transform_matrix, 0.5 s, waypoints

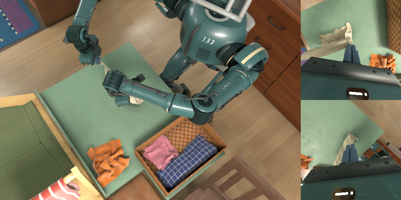R 474 -198 163, -24 5 -97, -70 -70 14, 2. L 472 9 161, -25 -5 -97, 46 87 -17, 2. Base. Camera 734 437 1212, -28 -31 -91, -79 61 4
right matrix: 0.672 -0.699 -0.244 0.474 -0.711 -0.701 0.053 -0.198 -0.209 0.138 -0.968 0.163; gripper: 0.002
left matrix: -0.849 0.463 -0.254 0.472 0.491 0.870 -0.055 0.009 0.195 -0.171 -0.966 0.161; gripper: 0.002
base: 0.000 0.000 0.000

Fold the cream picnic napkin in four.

right matrix: 0.674 -0.701 -0.233 0.513 -0.710 -0.702 0.060 -0.200 -0.206 0.125 -0.971 0.121; gripper: 0.005
left matrix: -0.857 0.475 -0.201 0.511 0.493 0.868 -0.052 0.009 0.149 -0.144 -0.978 0.119; gripper: 0.000
